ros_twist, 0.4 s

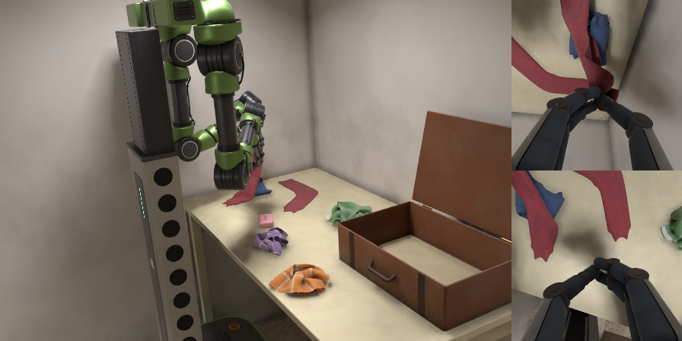R 306 84 206, 23 2 -97, 50 -86 10, 0, tips 0 -4 145, 12 5 146, -12 4 147. L 436 331 205, 24 1 -97, -4 100 0, 0, tips 0 8 146, 12 -4 147, -12 -5 147. Base. Camera -460 -1692 815, 38 87 -31, 90 -42 -9

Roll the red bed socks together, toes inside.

right_twist: {linear: {x: -0.014, y: 0.000, z: 0.004}, angular: {x: 0.00, y: -0.01, z: 0.00}}
right_gripper: {position: 0.000}
right_thumb: {thumb_x: 0.000, thumb_y: 0.000, thumb_z: 0.000}
right_index: {index_x: 0.000, index_y: 0.000, index_z: 0.000}
right_middle: {middle_x: 0.000, middle_y: 0.000, middle_z: 0.000}
left_twist: {linear: {x: -0.014, y: 0.000, z: 0.006}, angular: {x: 0.00, y: -0.01, z: 0.00}}
left_gripper: {position: 0.000}
left_thumb: {thumb_x: 0.000, thumb_y: 0.000, thumb_z: 0.000}
left_index: {index_x: 0.000, index_y: 0.000, index_z: 0.000}
left_middle: {middle_x: 0.000, middle_y: 0.000, middle_z: 0.000}
cmd_vel: {linear: {x: -0.011, y: 0.000}, angular: {z: 0.000}}
